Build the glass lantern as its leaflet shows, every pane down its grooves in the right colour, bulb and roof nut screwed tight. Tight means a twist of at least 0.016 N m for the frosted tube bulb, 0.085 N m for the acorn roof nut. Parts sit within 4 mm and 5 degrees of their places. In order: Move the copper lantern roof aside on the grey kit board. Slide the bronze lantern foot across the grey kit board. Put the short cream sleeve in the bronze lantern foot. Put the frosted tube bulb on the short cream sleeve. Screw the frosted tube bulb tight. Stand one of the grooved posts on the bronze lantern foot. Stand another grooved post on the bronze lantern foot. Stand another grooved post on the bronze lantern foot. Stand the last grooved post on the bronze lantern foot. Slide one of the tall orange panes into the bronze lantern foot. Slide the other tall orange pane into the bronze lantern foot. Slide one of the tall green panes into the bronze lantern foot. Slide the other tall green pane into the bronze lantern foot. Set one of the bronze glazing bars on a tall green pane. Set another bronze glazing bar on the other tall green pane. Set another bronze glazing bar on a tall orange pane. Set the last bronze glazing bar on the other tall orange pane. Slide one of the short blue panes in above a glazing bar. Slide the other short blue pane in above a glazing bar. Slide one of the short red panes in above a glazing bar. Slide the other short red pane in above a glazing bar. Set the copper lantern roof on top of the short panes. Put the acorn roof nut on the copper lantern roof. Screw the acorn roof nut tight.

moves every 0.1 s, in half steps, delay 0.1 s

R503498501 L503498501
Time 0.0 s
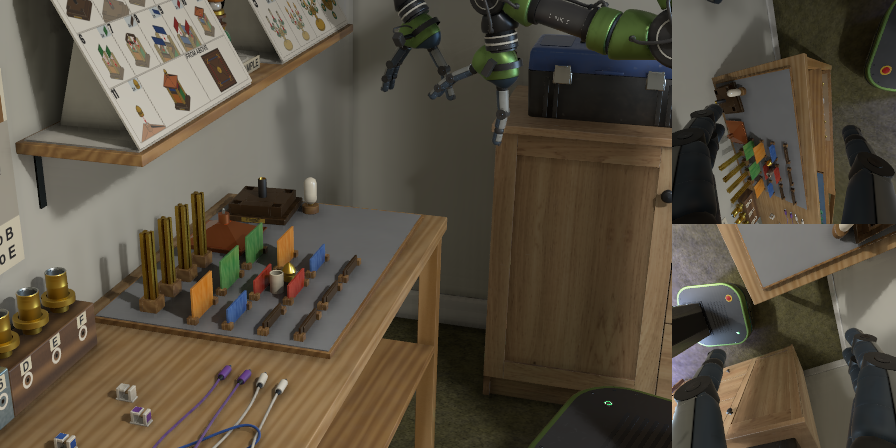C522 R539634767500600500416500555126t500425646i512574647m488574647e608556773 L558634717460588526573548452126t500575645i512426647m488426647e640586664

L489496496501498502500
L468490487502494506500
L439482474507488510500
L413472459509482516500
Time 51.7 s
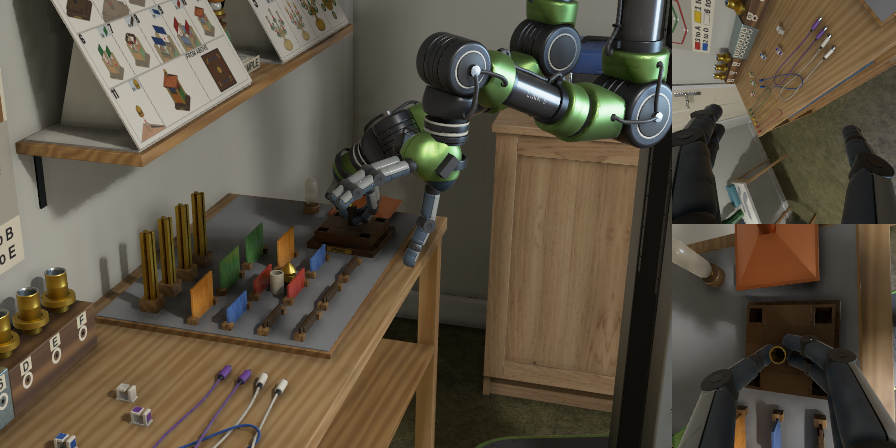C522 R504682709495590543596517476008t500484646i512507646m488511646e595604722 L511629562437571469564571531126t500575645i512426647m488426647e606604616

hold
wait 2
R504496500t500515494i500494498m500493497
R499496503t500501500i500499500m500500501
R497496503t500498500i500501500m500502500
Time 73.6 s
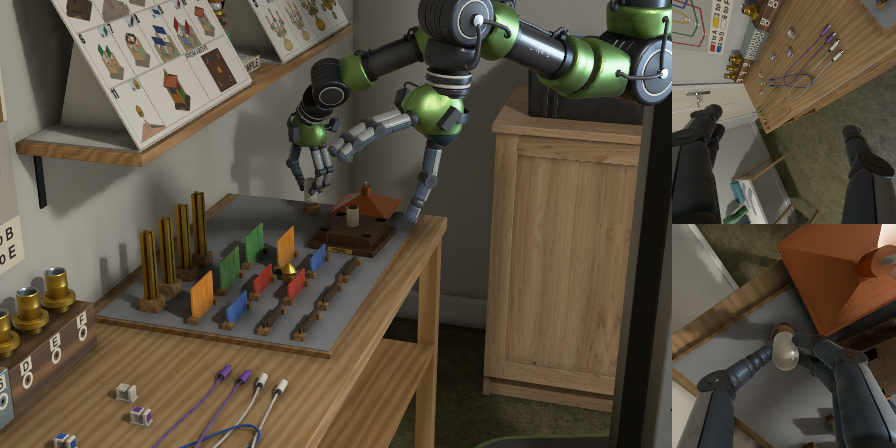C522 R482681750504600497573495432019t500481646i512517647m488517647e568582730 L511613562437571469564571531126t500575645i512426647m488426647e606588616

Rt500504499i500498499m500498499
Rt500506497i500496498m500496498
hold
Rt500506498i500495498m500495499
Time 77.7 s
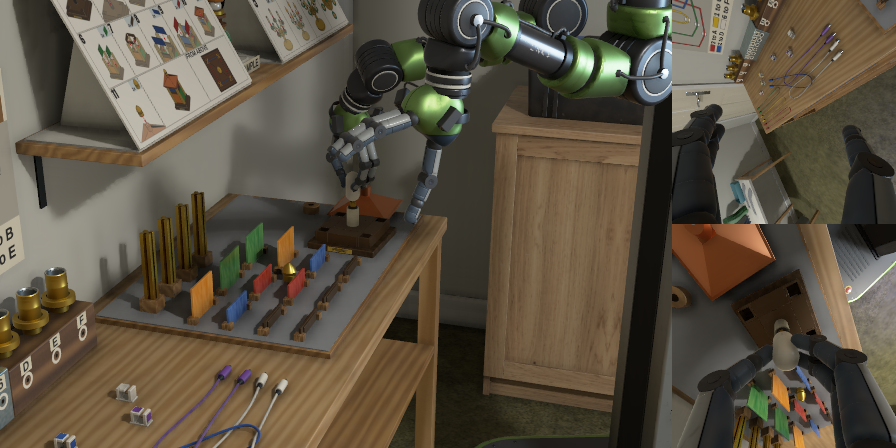C522 R504665710502600492569493428016t500482645i512516646m488515647e596588724 L511614562437571469564571531126t500575645i512426647m488426647e606588616

R505502502502630499500
R504502500502630499500
R504502500502630499500
R504502500501628497500
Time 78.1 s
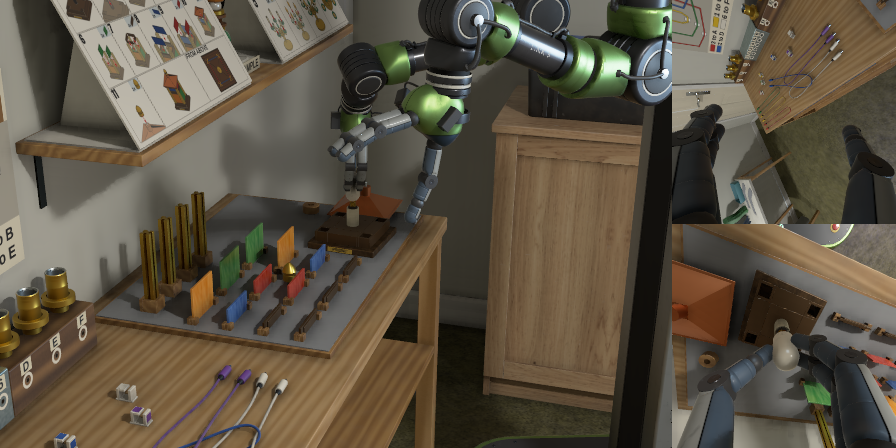C522 R504665711495600493501493400016t500482645i512516646m488515647e587587721 L511613562437571469564571531126t500575645i512426647m488426647e606588616

R504502500501622497500
R504502500501610497500
R504502500501576497500
R504502500499542498500
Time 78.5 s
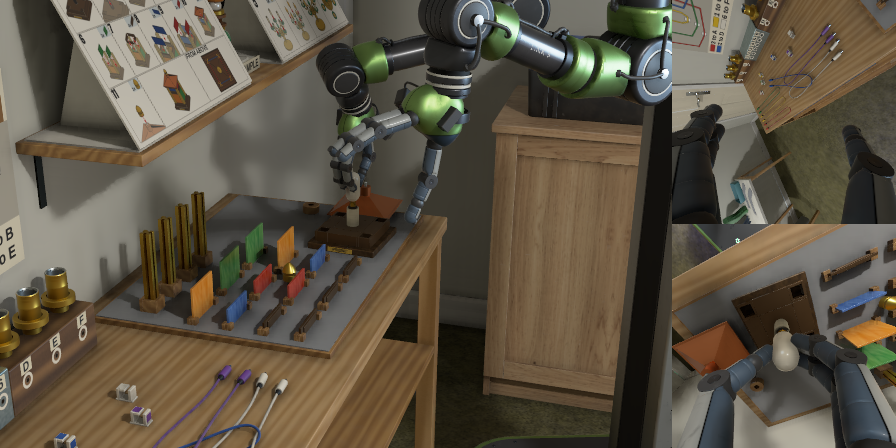C522 R504665710492600498436494424016t500482645i512516646m488515647e578585719 L511614562437571469564571531126t500575645i512426647m488426647e606588616

R503502501499516498500
R503502501
Rt500505499i500496500m500495498
hold
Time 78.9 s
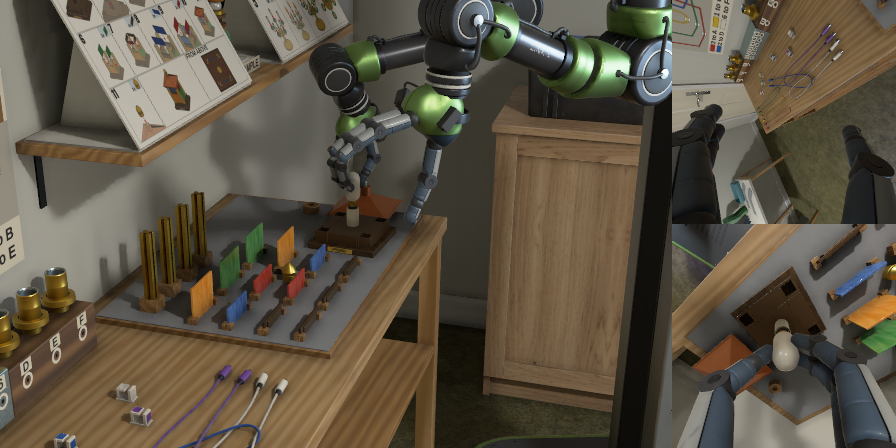C522 R504665710493600500423494436016t500482645i512516646m488515647e576584719 L511613562437571469564571531126t500575645i512426647m488426647e606588616

Rt500503500i500498500m500498499
Rt500500499i500500499m500500501
Rt500499499i500502499m500502500
Rt500497500i500503500m500503500
Rt500496500i500504500m500504500
Rt500493500i500506500m500508499
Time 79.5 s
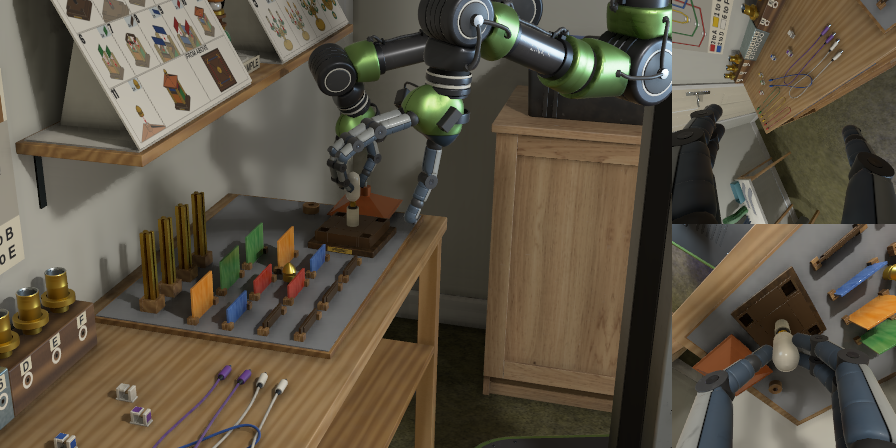C522 R504666710493600499423494436020t500480645i512518646m488517647e575584719 L511614562437571469564571531126t500575645i512426647m488426647e606588616

Rt500495500m500507500
Ri500504500m500505500
hold
hold
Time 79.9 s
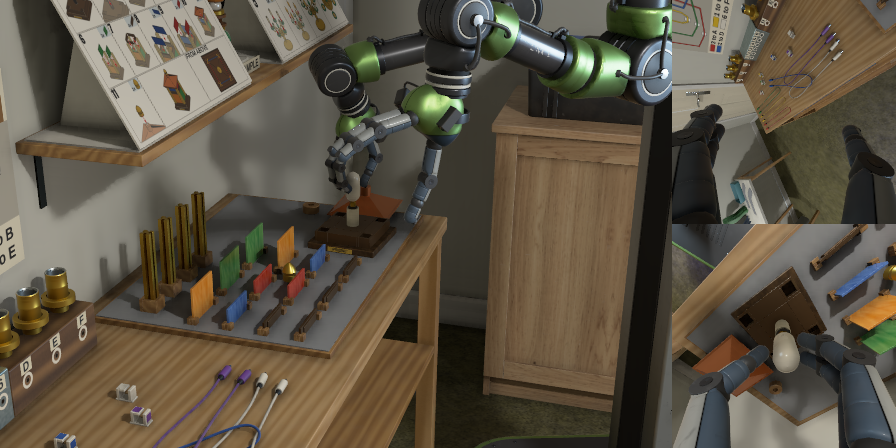C522 R505666710493600499423494436032t500474645i512523646m488524647e576584719 L511613562437571469564571531126t500575645i512426647m488426647e606588616

R501498502498484501500
R501498502494456502500
R502498504491424504500
R502498504487398506500
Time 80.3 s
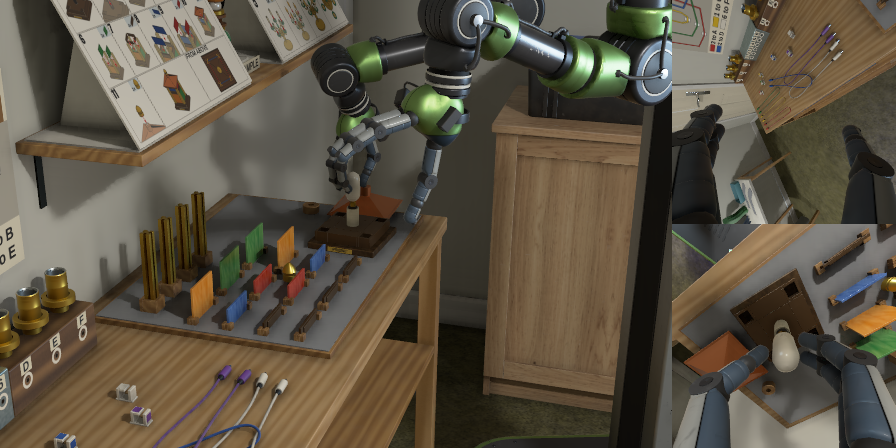C522 R504666710493600496433492426033t500474645i512524646m488525647e577585720 L511614562437571469564571531126t500575645i512426647m488426647e606588616

R500498504486382504500
R500496504487376501500
R497496503488372498500
R497498503488372497500
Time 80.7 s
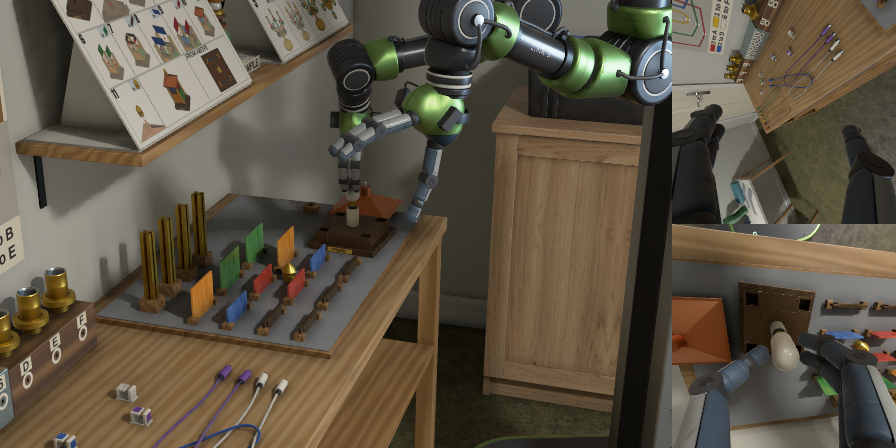C522 R504665711498599484493484401033t500474645i512524646m488525647e585586721 L511613562437571469564571531126t500575645i512426647m488426647e606588616

R497498503490370498500
R498498501495372498500
R499498498498372501500
R499498498501372502500
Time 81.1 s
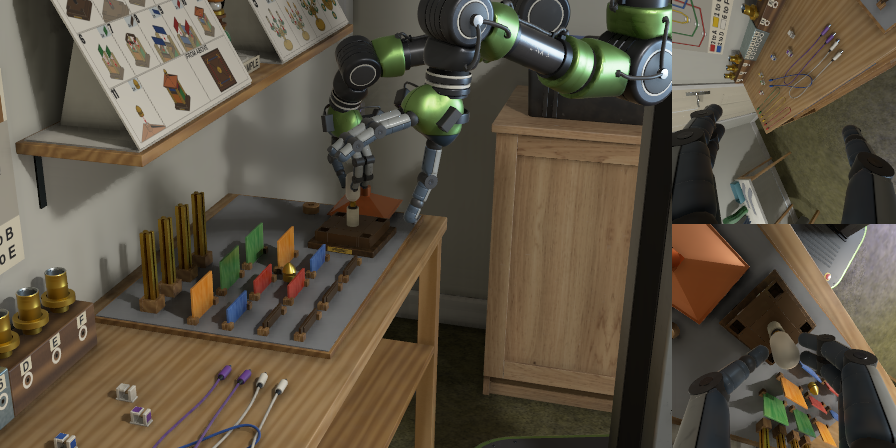C522 R504665710514598484562478424033t500474645i512524646m488525647e589587723 L511614562437571469564571531126t500575645i512426647m488426647e606588616

R499498498499374503500
R499498498499380503500
R499498498499406503500t500504501i500496501m500495500
R500500500501442502500
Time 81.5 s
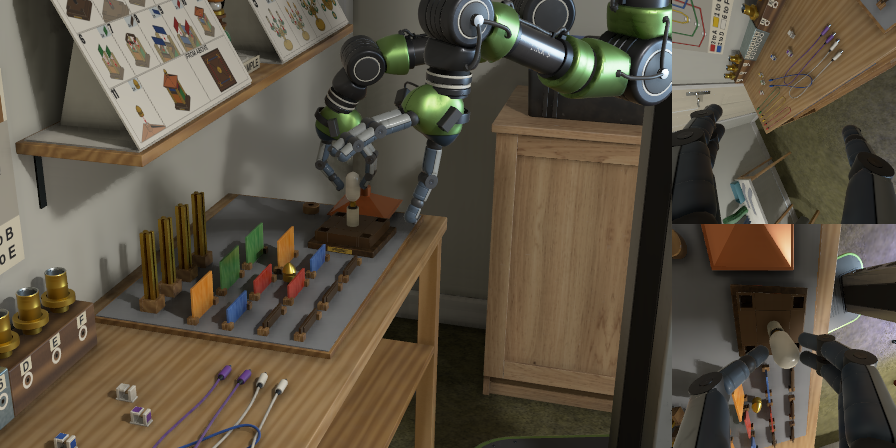C522 R503665710521598496596478484033t500474645i512524646m488525647e592587724 L511613562437571469564571531126t500575645i512426647m488426647e606588616

R501500502t500504500i500495500m500495500
Rt500506500i500494500m500494500
Rt500506500i500494500m500495500
Ri500494500m500495500
